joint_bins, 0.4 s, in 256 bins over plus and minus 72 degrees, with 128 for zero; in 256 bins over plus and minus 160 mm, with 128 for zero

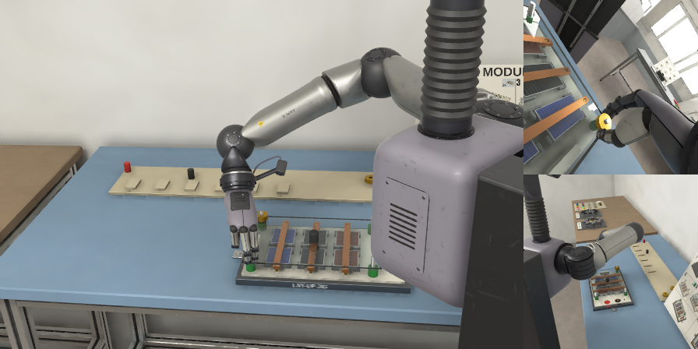R joints 98 20 64 88 142 65 84, 395 55 55, -3 2 -100, -79 61 4, 22, tips 8 20 104, 19 55 106, 7 55 106, -8 36 47. Torso joints 794. Base. Camera -361 642 694, 69 -57 -45, -65 -75 -5

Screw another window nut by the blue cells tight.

125 110 130 110 121 160 92 110 130 123 128 128 134 128 127 134 128 128 126 132 128 128 128 128
